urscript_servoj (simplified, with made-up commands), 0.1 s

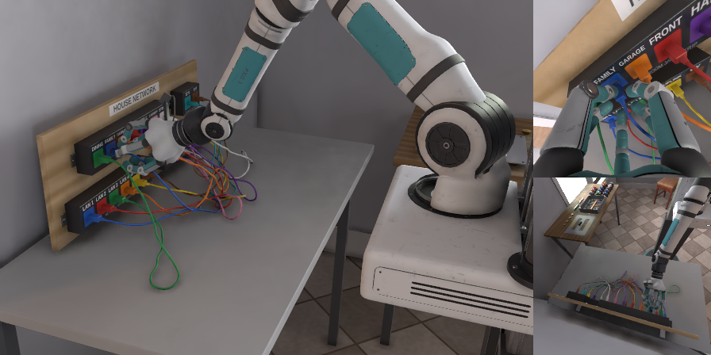R joints 22 45 103 145 36 20, 774 -192 181, 90 0 -44, -44 0 -90, 30, tips 0 -23 146, 22 -7 147, 14 19 146, -14 19 147, -22 -8 147. Torso joints 731. Base. Camera 72 907 707, 29 -86 -41, -94 -33 3
servoj([0.3775, 0.7927, 1.7978, 2.5332, 0.6211, 0.3434])
rq_move(206)
set_thumb([0.000, -0.023, 0.146])
set_index([0.022, -0.007, 0.147])
set_middle([0.014, 0.019, 0.146])
set_ring([-0.014, 0.019, 0.147])
set_little([-0.022, -0.008, 0.147])
set_torso([0.731])
set_base([0.000, 0.000, 0.0000])

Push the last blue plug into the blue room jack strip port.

servoj([0.3771, 0.7926, 1.8006, 2.5396, 0.6287, 0.3336])
set_middle([0.014, 0.019, 0.147])
set_base([0.000, 0.000, 0.0004])
